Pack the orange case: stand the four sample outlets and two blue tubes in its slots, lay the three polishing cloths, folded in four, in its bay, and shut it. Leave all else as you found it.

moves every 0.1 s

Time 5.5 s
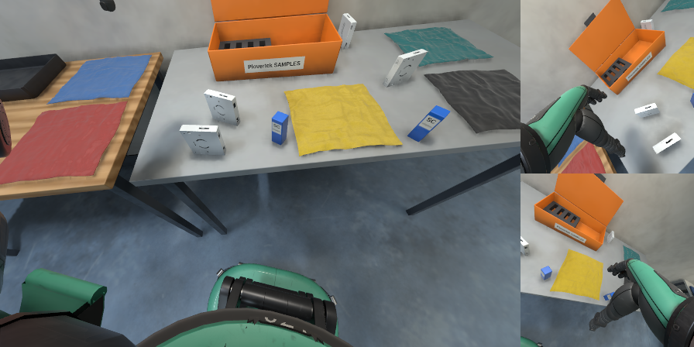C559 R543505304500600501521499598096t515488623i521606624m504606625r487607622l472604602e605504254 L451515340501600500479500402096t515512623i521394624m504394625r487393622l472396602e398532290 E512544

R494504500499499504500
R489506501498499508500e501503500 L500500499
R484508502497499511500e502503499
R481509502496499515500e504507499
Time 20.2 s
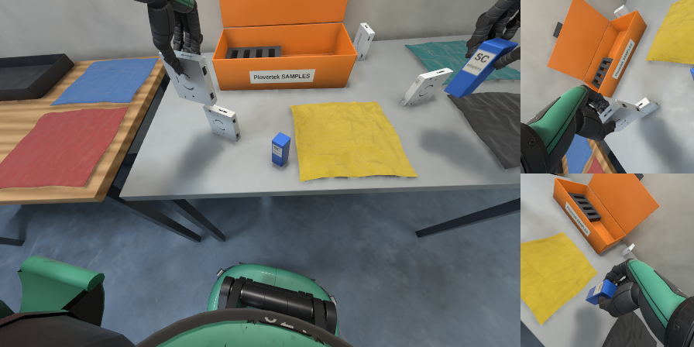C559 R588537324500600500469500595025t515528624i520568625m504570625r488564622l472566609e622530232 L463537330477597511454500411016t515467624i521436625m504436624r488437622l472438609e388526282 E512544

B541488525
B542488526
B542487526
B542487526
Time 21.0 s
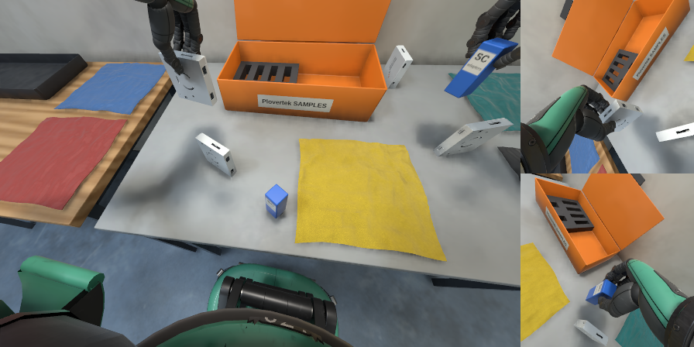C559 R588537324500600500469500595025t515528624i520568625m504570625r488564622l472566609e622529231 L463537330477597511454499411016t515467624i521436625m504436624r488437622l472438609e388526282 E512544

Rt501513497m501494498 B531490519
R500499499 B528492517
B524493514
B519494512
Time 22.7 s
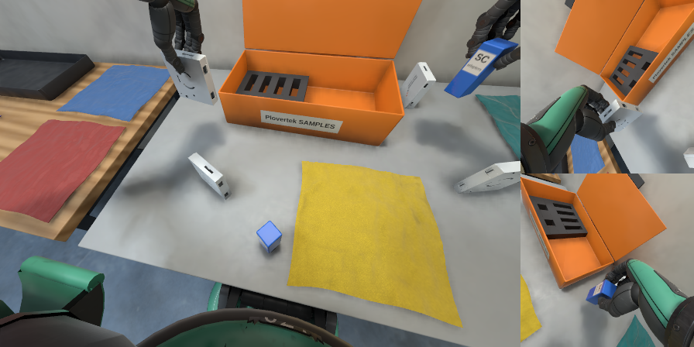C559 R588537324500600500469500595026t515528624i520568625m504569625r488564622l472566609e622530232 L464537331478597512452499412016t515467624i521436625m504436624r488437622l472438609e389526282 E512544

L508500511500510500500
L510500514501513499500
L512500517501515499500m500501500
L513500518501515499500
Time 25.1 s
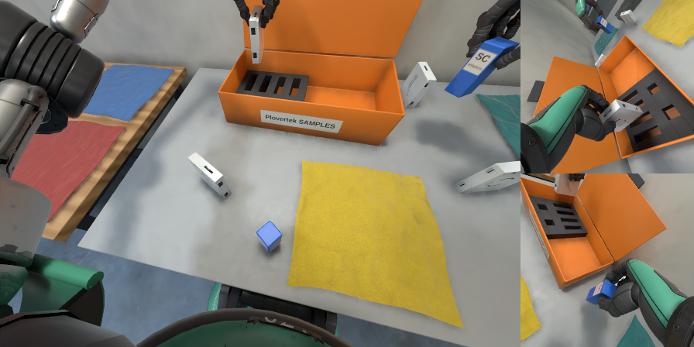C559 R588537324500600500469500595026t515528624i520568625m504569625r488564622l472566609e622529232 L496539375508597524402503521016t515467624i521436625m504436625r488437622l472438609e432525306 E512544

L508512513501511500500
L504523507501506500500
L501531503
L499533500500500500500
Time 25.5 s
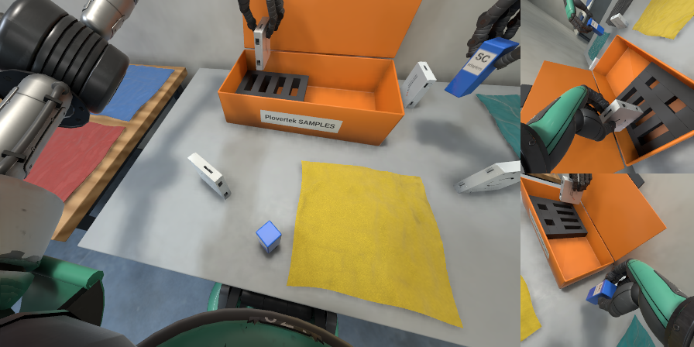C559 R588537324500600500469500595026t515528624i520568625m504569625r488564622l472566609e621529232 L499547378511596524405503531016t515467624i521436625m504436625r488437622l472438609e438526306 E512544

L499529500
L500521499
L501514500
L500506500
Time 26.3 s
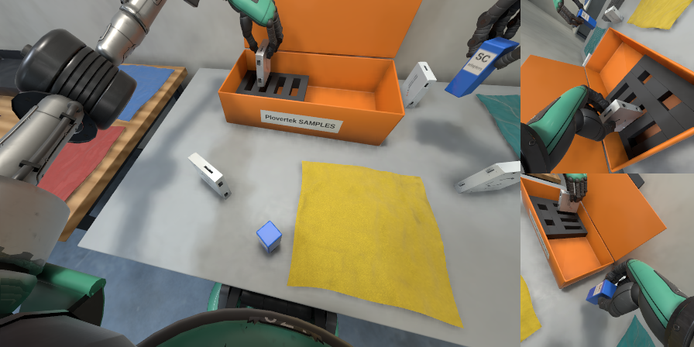C559 R588537324500600500469500595026t515528624i520568625m504569625r488564622l472566609e622529232 L499557378511596524405503530016t515467624i521436625m504436625r488437622l472438609e436532306 E512544

hold
hold
Rt502514496i501491497m499495498
L500501500
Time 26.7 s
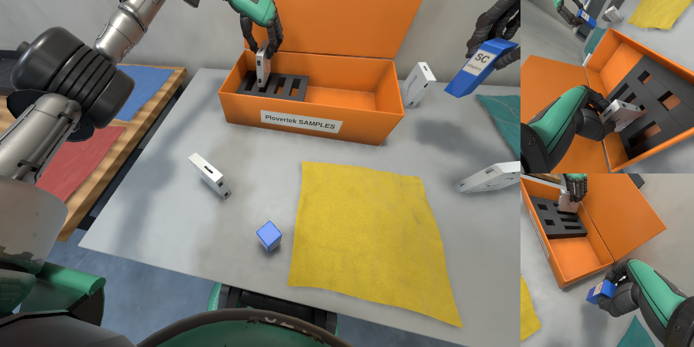C559 R588537324500600500469500595025t515528624i521568625m504569625r488564622l472566609e622529232 L499557378511596524405503530016t515467624i521436625m504436625r488437622l472438609e436531306 E512544

L500502499500501499500
L501503498
L501503498
L501503499499501500500
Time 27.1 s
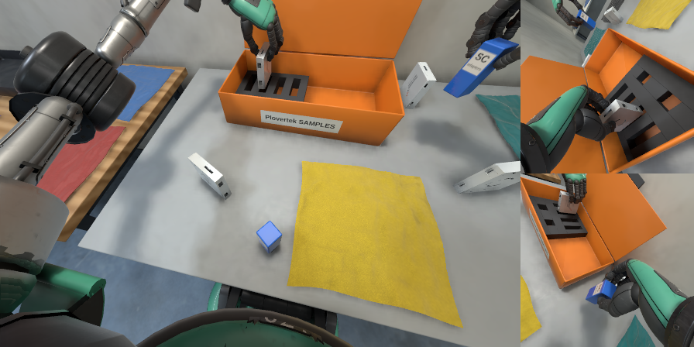C559 R588537324500600500469500595025t516528624i522568625m503569625r488564622l472566609e622529232 L499559378512596524405504531016t515467624i521436625m504436625r488437622l472438609e435533306 E512544

L501503499499501499500
L501503498
L500503499500500499500
L500503499
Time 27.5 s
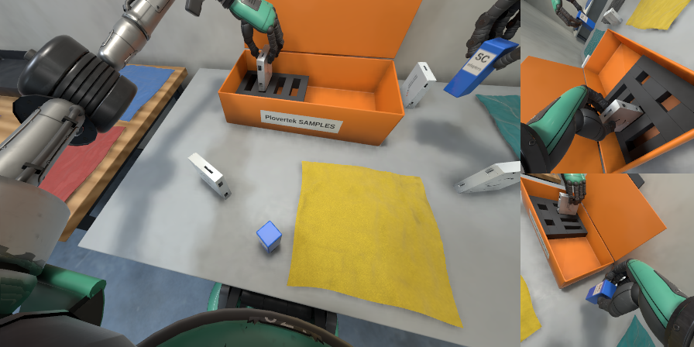C559 R588537324500600500469500595025t516528624i522568625m503569625r488564622l472566609e622529232 L500560378513596523405505532016t515467624i521436625m504436625r488437622l472438609e435533306 E512544

L501504499
L501505499
L500505499
L499506500
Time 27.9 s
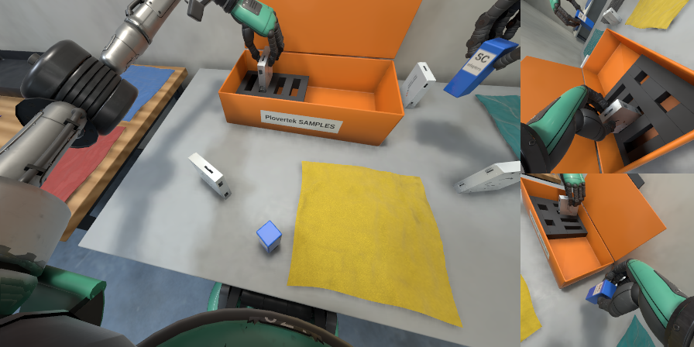C559 R588537324500600500469500595025t516528624i522568625m503569625r488564622l472566609e622530232 L500562377513596523405505532016t515467624i521436625m504436625r488437622l472438609e435535306 E512544

L500507500
L500507501
L500508501
L500499501
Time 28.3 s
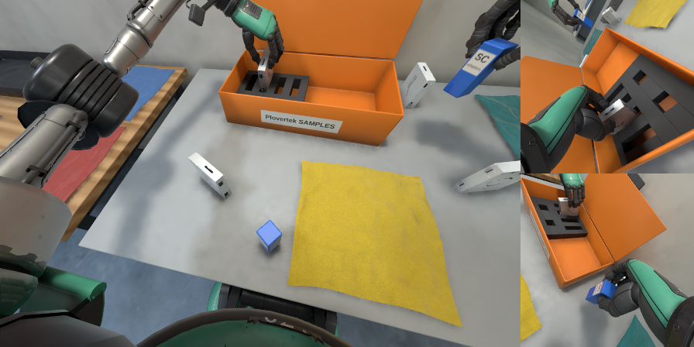C559 R588537324500600500469500595025t516528624i522568625m503569625r488564622l472566609e622530232 L500563377514596523405505532016t515466624i521436625m504436625r488437621l472437609e435536306 E512544

hold
hold
hold
hold
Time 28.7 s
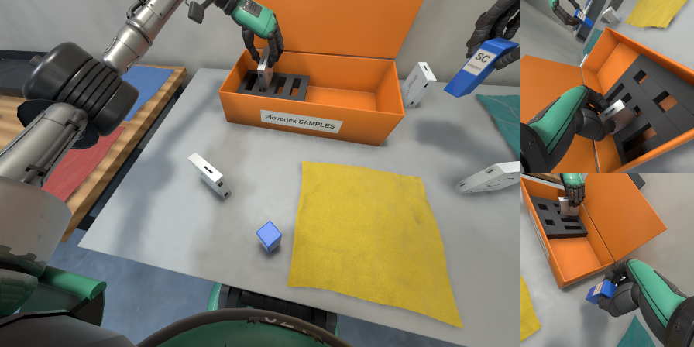C559 R588537324500600500469500595025t516528624i522568625m503569625r488564622l472566609e622529232 L500563377513596523405505532016t515467624i521436625m504436625r488437622l472437609e435535306 E512544

Lt501487496i500511497m500502500r500502500l500501500
L500499499
L500498497499501501500
L499498496
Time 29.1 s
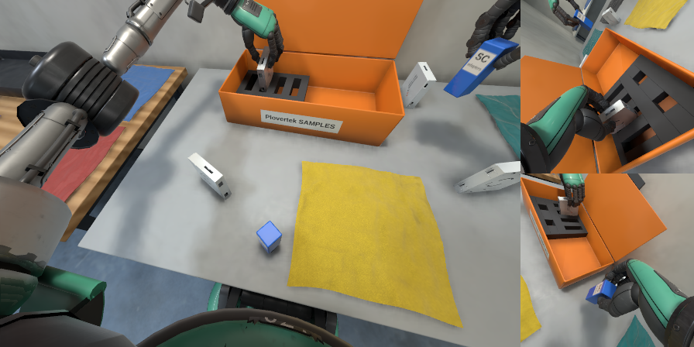C559 R588537324500600500469500595025t516528624i522568625m503569625r488564622l472566609e622529232 L500562377513597522406505533016t515467624i521437625m504436625r487437622l472438609e435535306 E512544

L500497495499501502500
L499498495498500502500
L500497496498500502500
L500498497
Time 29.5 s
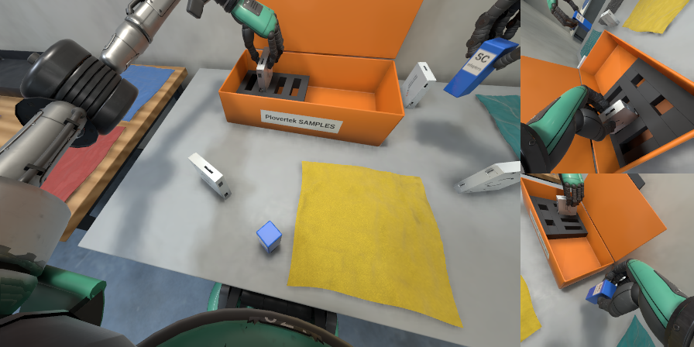C559 R588537324500600500469500595025t516528624i522568625m503569625r488564622l472566609e622529232 L500562375510597520406503533016t515467624i521437625m504436625r487437622l472438609e435534306 E512544

L500498499498500501500
Rt500515496i499492498m501496499 Lt501486496m501502499r501503499
L500498501498501501500
L500499501498501501500
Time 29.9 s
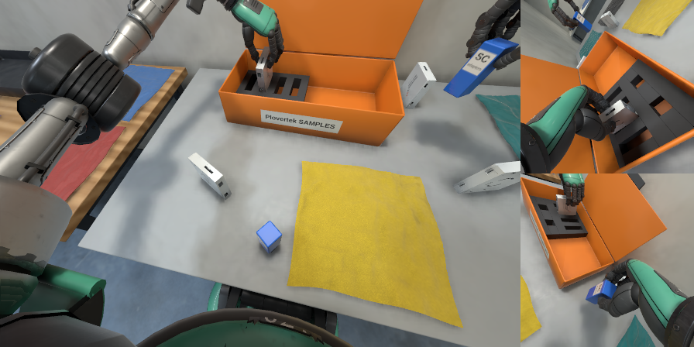C559 R588537324500600500469500595025t515528624i521568625m504569625r488564622l472566609e622529232 L499562375509598518406503533016t515467624i521437625m504436625r488437622l472438609e437533306 E512544

L500498501498500501500
L500499501498500500500
L500499501498500500500
L500499501498500501500
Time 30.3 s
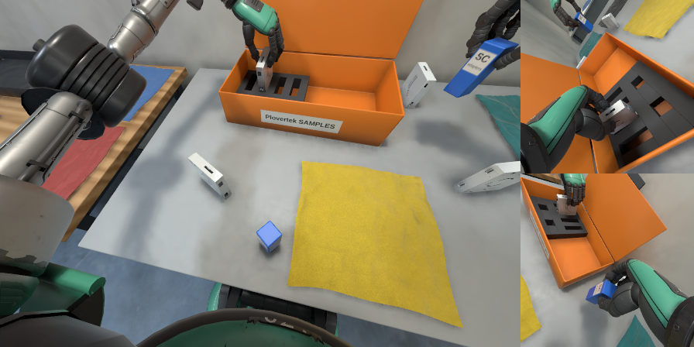C559 R588537324500600500469500595025t515528624i521568625m504569625r488564622l472566609e622529232 L500561375509599514406504534016t515467624i521437625m505436625r488437622l472438609e440531306 E512544

L500499501498500501500
L500499501498500501500
L501500501498500500500
L500500502498500501500
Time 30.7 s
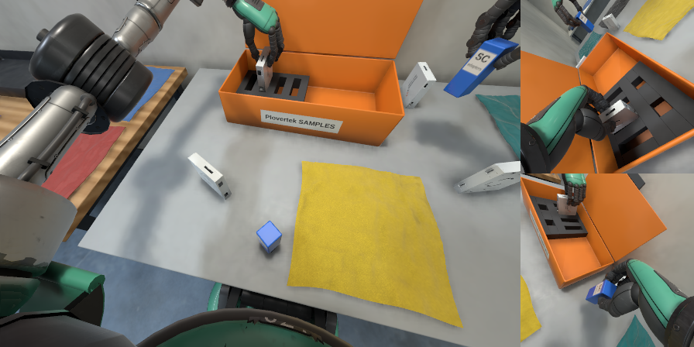C559 R588537324500600500469500595025t515528624i521568625m504569625r488564622l472566609e622529232 L500562376508599511406504534016t515467624i521437625m505436625r488437622l472438609e444529307 E512544

L500500502498500501500
L500499502498500501500t502486495r500502499
L500499501498500501500
L500500501
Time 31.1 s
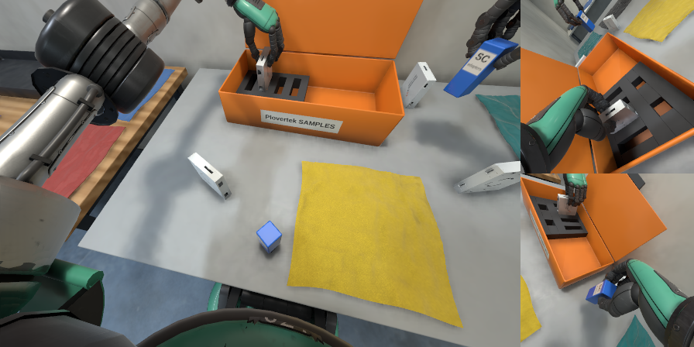C559 R588537324500600500469500595025t515528624i521568625m504569625r488564622l472566609e622529232 L500562376507599508406503534016t516467624i521437625m505436625r488438622l472438609e451525306 E512544

L500500501499500500500e522487496
L500502500499500500500e522487496
L501503499e516491497
L499504500e507498499
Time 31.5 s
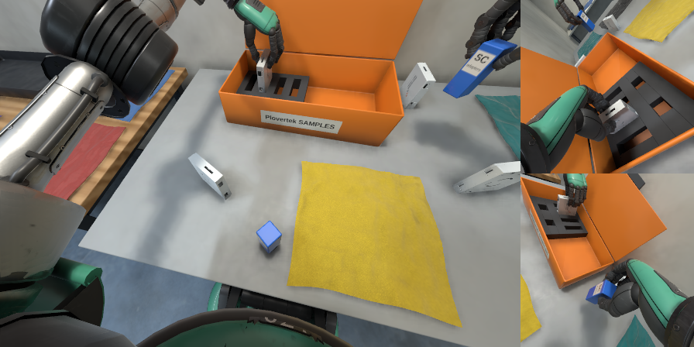C559 R588538324500600500469500595025t515528624i521568625m504569625r488564622l472566609e622529232 L500563377507600507406504534016t516467624i521437625m505436625r488438622l472438609e458521305 E512544

hold
hold
hold
hold
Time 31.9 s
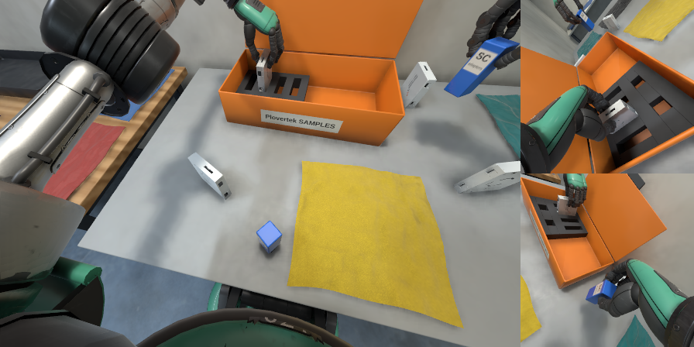C559 R588537324500600500469500595025t515528624i521568625m504569625r488564622l472566609e622529232 L500563377507600507406504534016t516467624i521437625m505436625r488438622l472438609e459521305 E512544

hold
L500502500e496503501
L500503500e492507502
L500504500e491508502
L500504499e492507502
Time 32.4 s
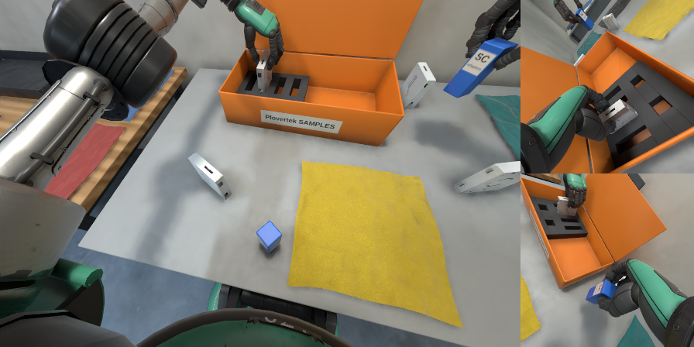C559 R588537324500600500469500595025t515528624i521568625m504569625r488564622l472566609e622530232 L500564377506600507406504534016t516467624i521437625m505436625r488438622l472438609e456523305 E512544

L500504499e493506502
Rt502515496 L501503499e495505501
L500504499e498504502
L500504500e500502501
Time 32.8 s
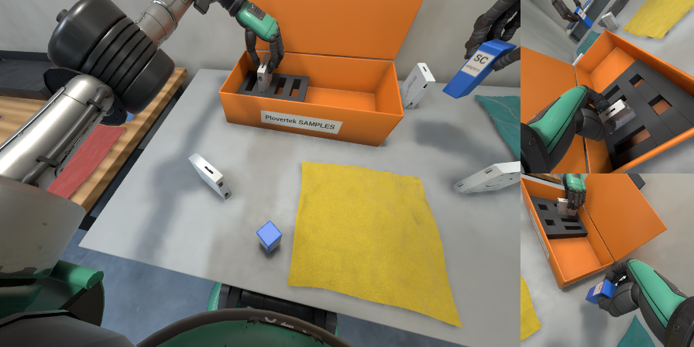C559 R588538324500600500469500595025t516528624i521568625m504569625r488564622l472566609e622530232 L500567377506600507406504534016t516467624i521437625m505436625r488438622l472438609e454525306 E512544

L500503500e500502500
L500503500e499502500
L500503499
L499504500
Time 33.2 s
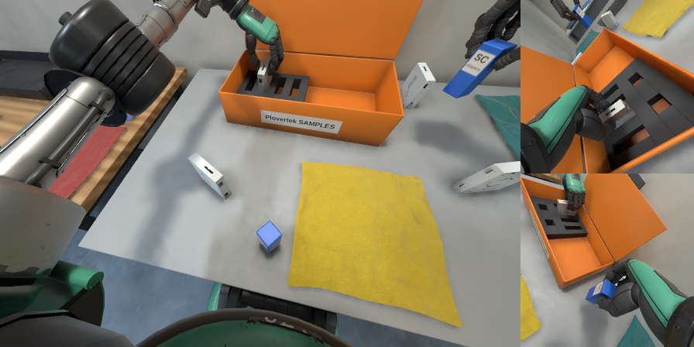C559 R588538324500600500469500595025t516528624i521568625m504569625r488564622l472566609e622530232 L500568377506600507406504534016t516467624i521437625m505436625r488438622l472438609e453526306 E512544

L500504500
L500503499
L500502499
hold
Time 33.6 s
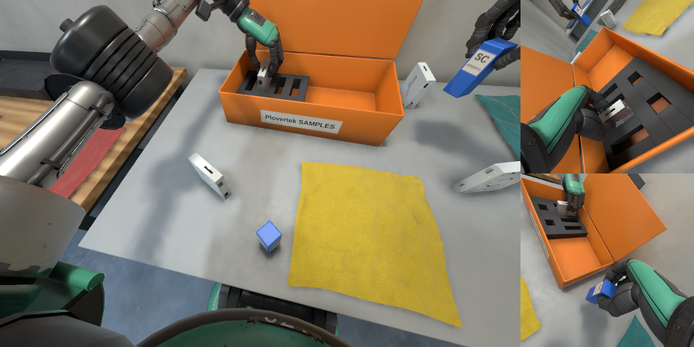C559 R588537324500600500469500595025t516528624i521568625m504569625r488564622l472566609e622530232 L500569377507600507406504534015t516467624i521437625m505436625r488438622l472438609e453528306 E512544

hold
Lt501489497i500508497r500501500
Lt500496499i500503499m500501500
Lt500501500i500499500m500499500r500499500
Lt500501500i500499500r500499500l500498500
Lt500501500i500498500m500498500r500498500l500497500
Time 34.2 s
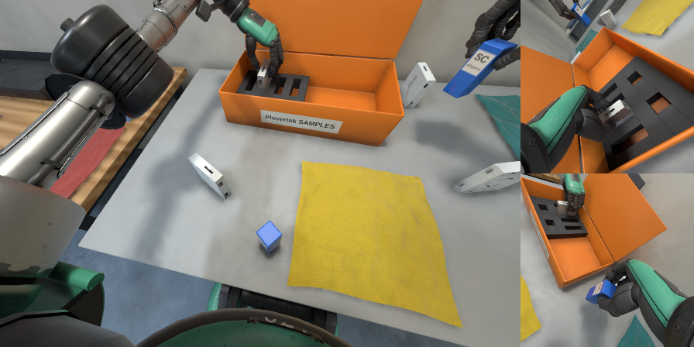C559 R588538324500600500469500595025t516528624i521568625m504569625r488564622l472566609e622530232 L500569377507600507406504534018t515469624i521436625m505436625r488437622l472438609e453527306 E512544

Lt500502500i500498500m500497500r500497500l500497500
L500500500t500506500i500495500m500495500r500494500l500494500
Lt500507500i500495500r500493500l500491500
Lm500497500r500495500
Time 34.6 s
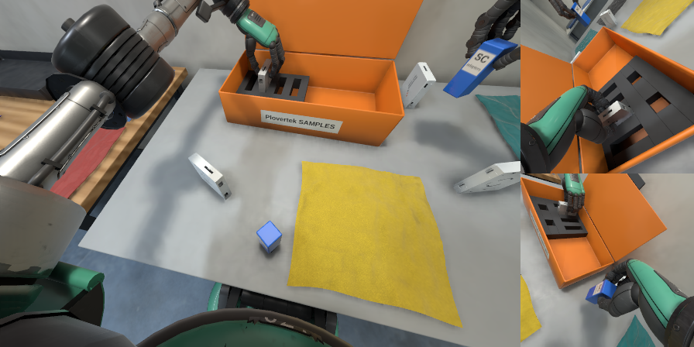C559 R588537324500600500469500595025t516528624i521568625m504569625r488564622l472566609e622530232 L500570377506600507406504534028t515474624i521431625m505431625r488431622l472431609e453527306 E512544

Lt500503500
hold
hold
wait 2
L500498499
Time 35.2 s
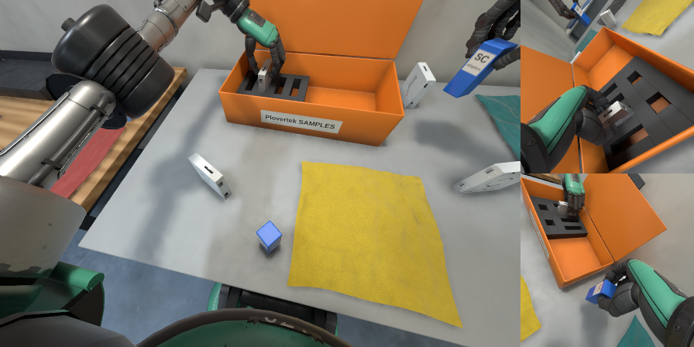C559 R588537324500600500469500595025t516528624i521568625m504569625r488564622l472566609e622530232 L500570377507600507406504534032t515477624i521429625m505430625r488428622l472427609e453527306 E512544

L500492498
L500485496502500501500
L499481495
L499480494503500501500
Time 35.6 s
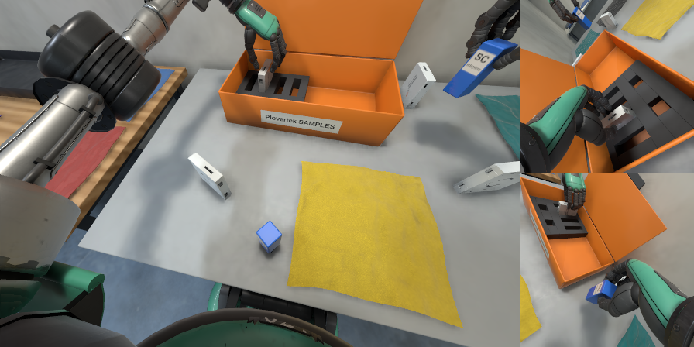C559 R588537324500600500469500595025t516528624i521568625m504569625r488564622l472566609e622530232 L500564375505599509406502534032t515477624i521429625m505430625r488428622l472427609e447529307 E512544

L499479495
L500480495503500501500
L500486497
hold
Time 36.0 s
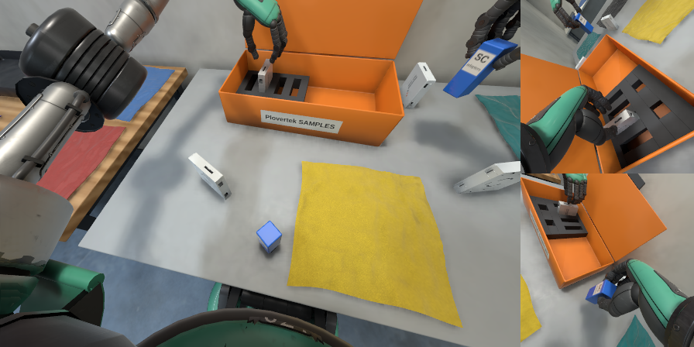C559 R588537324500600500469500595025t516528624i521568625m504569625r488564622l472566609e622530232 L500557374504599513406499534032t515477624i521429625m505430625r488428622l472427609e443528307 E512544

hold
hold
R495500501500501500500 L498497499500499499500
R489499503500502500500 L495494498501497499500
R481500506500503500500 L492490497502494499500
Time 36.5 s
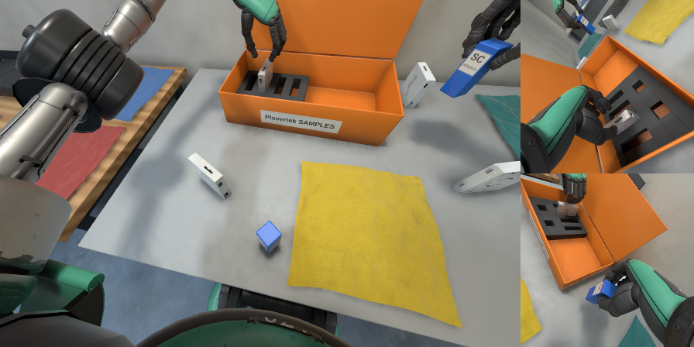C559 R587538324500600500470500595025t516528624i521568625m504569625r488564622l472566609e621530233 L499556374505599513406500533032t515477624i521429625m505430625r488428622l472427609e440528307 E512544

R475500508501504500500 L489487496503492500500
R468500510501505500500 L486483495504491499500
R463500512501506500500 L484481495504490499500
R460500513500506500500 L482479495504489498500
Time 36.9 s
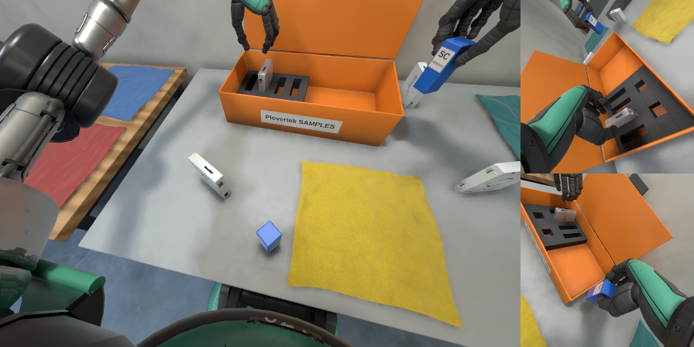C559 R575538328499600500477499597025t516528624i521568625m504569625r488564622l472566609e618530240 L494550373503598519402499520032t515477624i521429625m505430625r488428622l472427609e429530305 E512544

R460501513500506500500 L482480494504488499500t500501500m499499500
R460500513501507500500 L481482492504488499500
R461500513501507500500e483494527 L480485491504488499500i500499500r500499500l500499500
R461500513501507500500 L477489488502488499500m500499500e468500487
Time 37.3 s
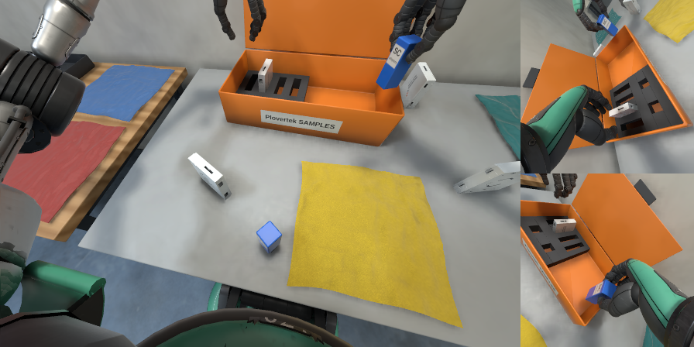C559 R558538334499600501486499599025t516528624i521568625m504569625r488564622l472566609e612529252 L486542370501597525400500503033t515477624i521429625m504429625r488428622l472426609e417531302 E512544

R461501513501506500500 L475494486500488500500t500501500i500499500
R460500512501506500500 L473496485500489500500
R460501512501507500500 L473498485500489500500t500502500i500499500m500499500r500499500l500499500
R460500513501507500500 L472498485500488500500
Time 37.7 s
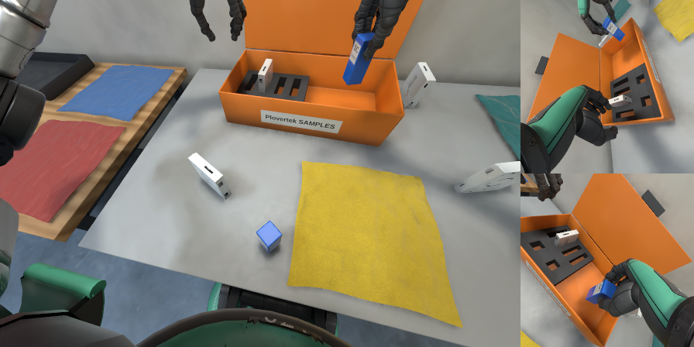C559 R542538339499600502495498600025t516528624i521568625m504569625r488564622l472566609e603527263 L475540364497596526401500487035t515478624i521428625m504428625r488427622l472426609e405531296 E512544

R461501513500506500500 L473498485499488500500i500499500m500499500l500498500
R461500513501506500500 L473497484499488500500
R461501513501507500500e468491521 L473497484500488500500t500501500i500499500m500499500r500499500
R460500513501507500500 L473497484500488500500
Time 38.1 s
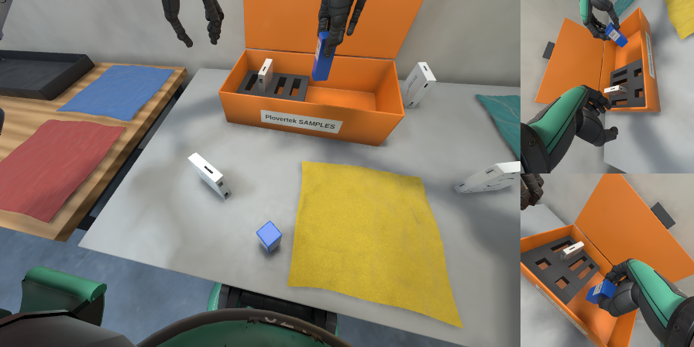C559 R527539345499600502505498600025t516528624i521568625m504569625r488564622l472566609e590524272 L464539358492597525405500470038t515479624i521427625m504427625r488426622l472424609e394532287 E512544

R460500513501506501500 L472497485500488500500t500502500i500499500m500499500r500499500l500499500
R461500513501506501500 L472497485499488500500
R461501513501507500500 L473497485499488500500i500499500m500499500r500499500
R461500512501507500500 L473497484500488500500
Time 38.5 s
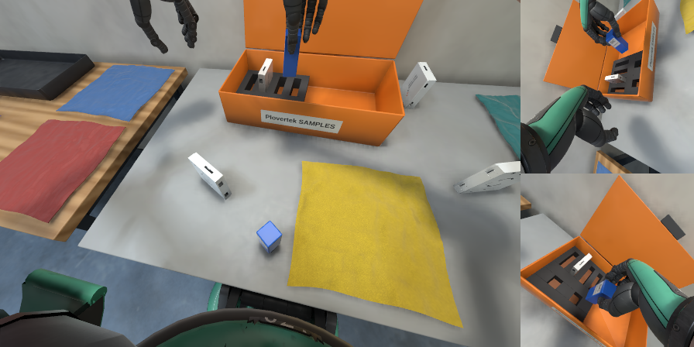C559 R511539350499600502514498599025t516528624i521568625m504569625r488564622l472566609e575521279 L452538352488597523411500454040t515481624i521426625m504426625r488425622l472423609e386530278 E512544

R461500512501506500500 L473498485500488500500t500501500i500499500m500499500r500498500l500499500
R461500513501506500500e456491507 L472498485500488499500i500499500
R461501513501506500500e456485503 L473497484499488500500t500501500i500499500m500498500l500498500
R465506511501506501500e462482500 L472497484499488500500i500499500
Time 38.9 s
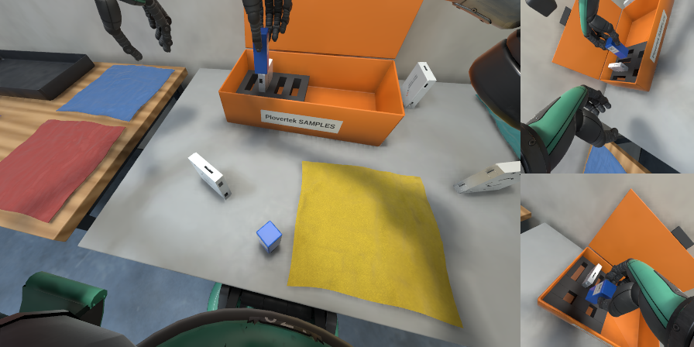C559 R495540356499600503522498597025t516528624i521568625m504569625r488564622l472566609e557517282 L441538346485597521420501440042t515482624i521425625m504425625r488424622l472422609e378528267 E512544

R472511509502505501500e469485499 L473497485500488500500t500501500i500499500r500499500
R484523506e485491499 L473497485500488500500
R493531502501501500500t500515495m500495498e498501500 L474497485500489500500t500502500i500499500
R500534500e505509502 L476498486500490500500
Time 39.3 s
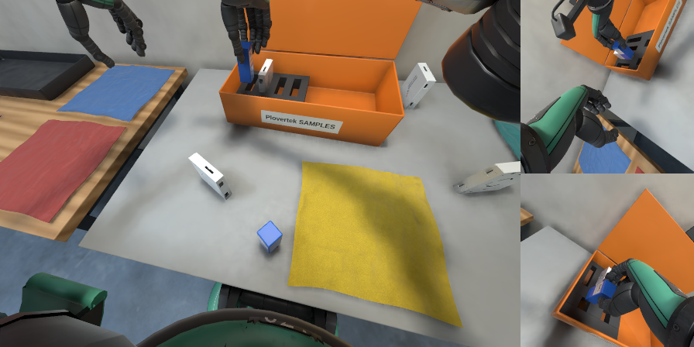C559 R487548359499600504527496596025t516528624i521568625m504569625r488564622l472566609e549514282 L430537340482597518431501427044t515483624i521424625m504423625r488423622l472421609e374525256 E512544

R501531499 L480498488500491500500
R500523500 L485498492500493500500
R500515500 L489498495499496500500
R500507500 L495499497499498500500
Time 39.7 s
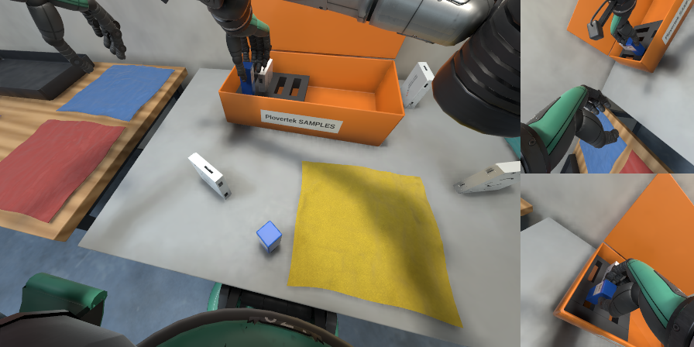C559 R486558359499600504527496596025t515528624i521568625m504569625r488564622l472566609e551518283 L423536336480597516439501421046t514484624i521423625m504423625r488423622l472421609e372523248 E512544

hold
L500500499
hold
hold
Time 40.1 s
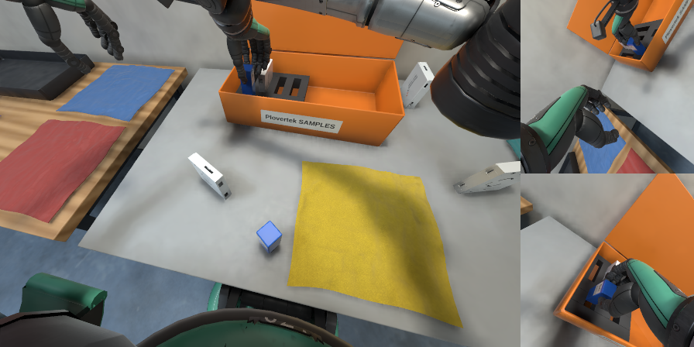C559 R487559359499600504527496596025t515528624i521568625m504569625r488564622l472566609e551519283 L423536336480597516439500420046t514484624i521423625m504423625r488423622l472421609e372523248 E512544

hold
R500500499
R501501499
R501501498
R502502497
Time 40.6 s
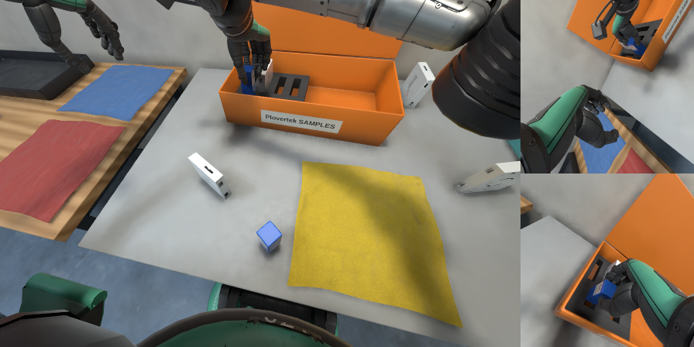C559 R487559358499600504527496596025t515528624i521568625m504569625r488564622l472566609e551519283 L423536336480597516439500420046t514484624i521423625m504423625r488423622l472421609e372523248 E512544

R502503496500500501500
R503504496
R503504496
R502503497
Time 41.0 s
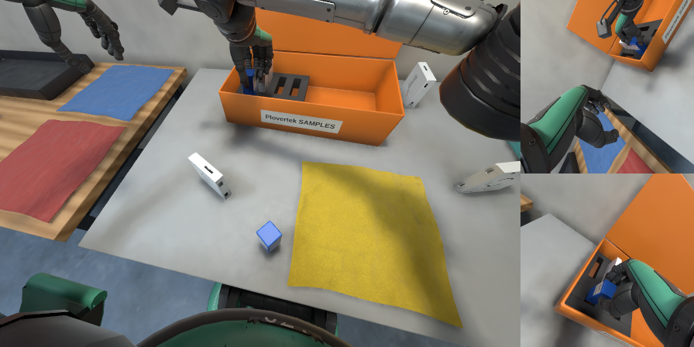C559 R488561357498600504527496596025t515528624i521568625m504569625r488564622l472566609e554520283 L423536336480597516439500420046t514484624i521423625m504423625r488423622l472421609e372523248 E512544

R502502498
R501501498
hold
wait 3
Rt502514496
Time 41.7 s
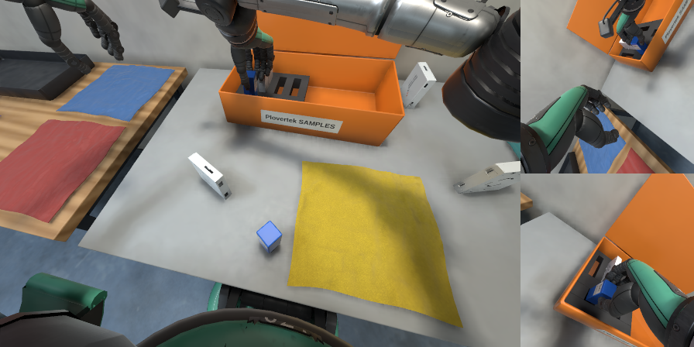C559 R488562356498600504527497596025t515528624i521568625m504569625r488564622l472566609e555520283 L423536336480597516439500420046t514484624i521423625m504423625r488423622l472421609e372523248 E512544

R500501500
R500503500
R500505500
R500499500
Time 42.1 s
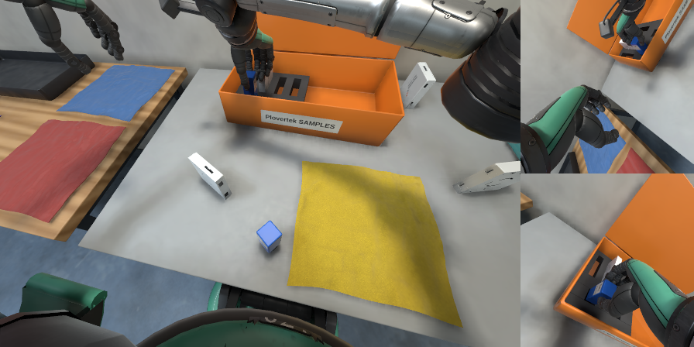C559 R488562357498600504527496596025t516528624i521568625m504569624r488564622l472566609e555520283 L423536336480597516439500420046t514484624i521423625m504423625r488423622l472421609e372523248 E512544

R500499500
hold
hold
hold
hold
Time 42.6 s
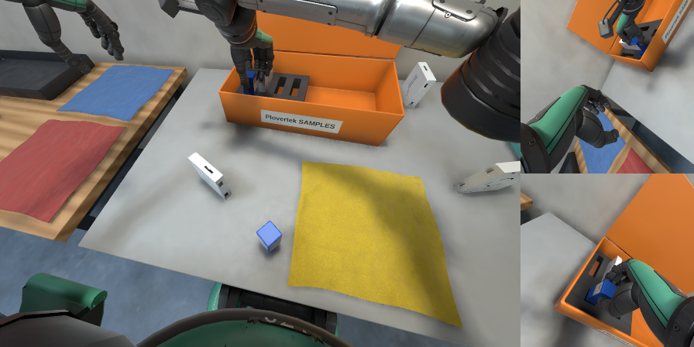C559 R488562356498600504527497596025t516528624i521568625m504569624r488564622l472566609e554520283 L423536336480597516439500420046t514484624i521423625m504423625r488423622l472421609e372523248 E512544

hold
R500500499500502501500
R499499499500503501500
R499499499500503500500
hold
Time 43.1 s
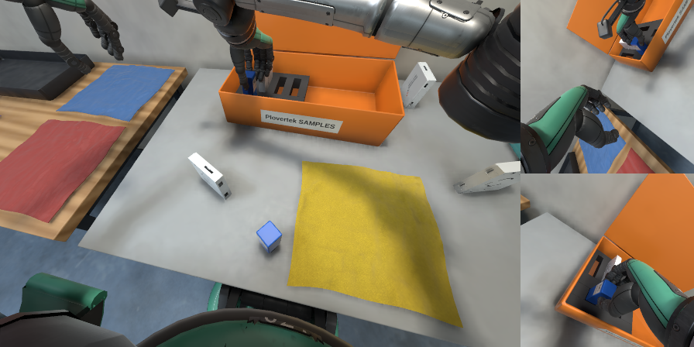C559 R488562356498600504530497595025t516528624i521568625m504569624r488564622l472566609e554520283 L423536336480597516439500420046t514484624i521423625m504423625r488423622l472421609e372523248 E512544

R500500500
R500501500
R500502499
R500503499
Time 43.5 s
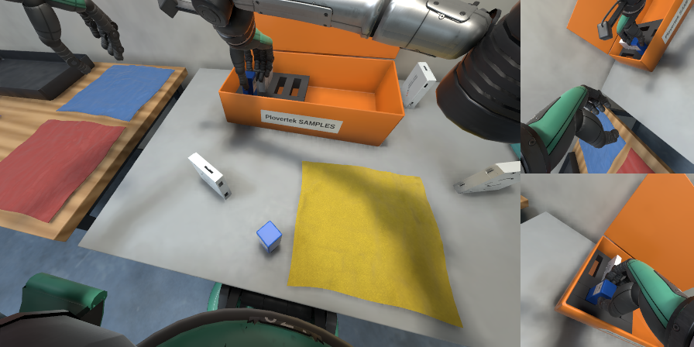C559 R488562356498600504530497595025t516528624i521568625m504569624r488564622l472566609e553520283 L423536336480597516439500420046t514484624i521423625m504423625r488423622l472421609e372523248 E512544

Rt500515496
R500502500
R500503500
R500505500
